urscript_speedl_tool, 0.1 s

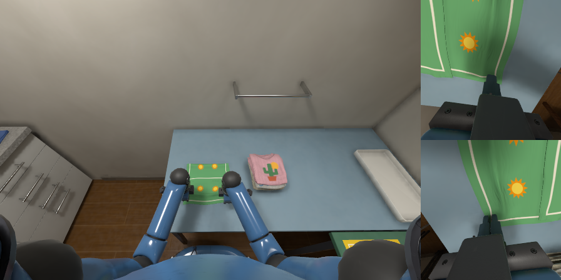R 85 843 282, 0 100 0, 0 0 100, 6. L -122 832 289, 0 100 -1, -1 -1 -100, 0. Base. Head 0 52. Camera 857, 0 78 62, 100 0 0

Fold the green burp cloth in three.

speedl(in_tool([0.000, 0.000, 0.000, 0.00, 0.00, 0.00]), a=5) # right
rq_move(244) # right
speedl(in_tool([0.000, 0.000, 0.000, 0.00, 0.00, 0.00]), a=5) # left
rq_move(163) # left
set_base([0.000, 0.000, 0.00])
set_head([0.00, 0.00])
